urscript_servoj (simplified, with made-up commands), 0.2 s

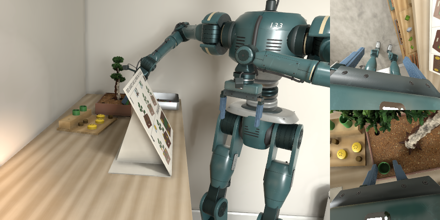R joints 89 127 -123 122 37 -49 76, 194 -591 935, 28 -42 -86, -83 -56 0, 43. L joints 72 27 -80 116 -103 98 -94, 360 59 1019, 0 0 -100, 0 -100 0, 110. Torso joints 497. Base. Camera 1340 447 1317, -79 -55 -26, -58 81 5
right: servoj([1.5567, 2.2206, -2.1531, 2.1366, 0.6448, -0.8497, 1.3266])
right: rq_move(155)
left: servoj([1.2619, 0.4784, -1.3955, 2.0257, -1.8051, 1.7154, -1.6353])
left: rq_move(0)
set_torso([0.497])
set_base([0.000, 0.000, 0.0000])

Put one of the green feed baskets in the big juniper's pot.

right: servoj([1.5424, 2.2220, -2.1169, 2.1519, 0.6725, -0.8672, 1.3134])
right: rq_move(153)
set_base([0.000, 0.000, 0.0001])
